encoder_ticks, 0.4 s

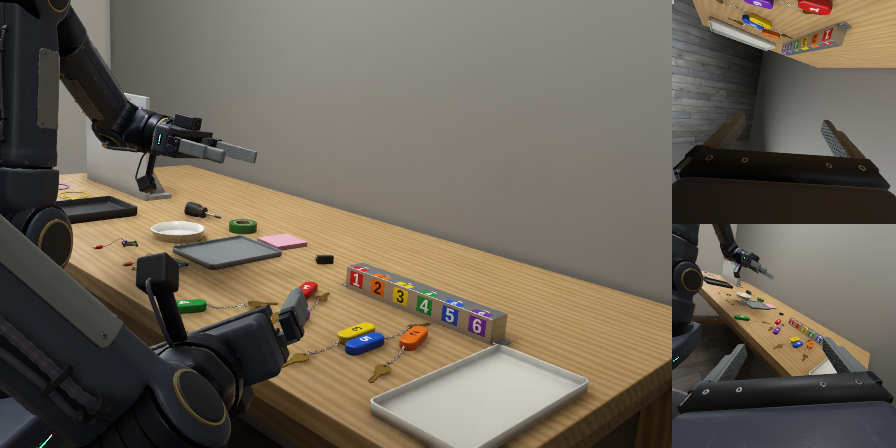R joints 8 33 2 101 64 81 21, 450 -48 151, -8 99 -7, 90 10 43, 110. L joints 84 -11 -5 121 78 90 57, 283 455 225, 98 -16 -14, 15 98 -13, 110. Torso joints 372. Camera 626 -637 405, -15 96 -24, 98 17 6
2141,2427,2068,3197,2779,2965,2292,110,2999,1919,1995,3430,2932,3074,2696,110,372

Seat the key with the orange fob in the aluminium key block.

2140,2427,2068,3197,2779,2965,2293,110,2846,2072,2044,3247,2782,3085,2717,110,372
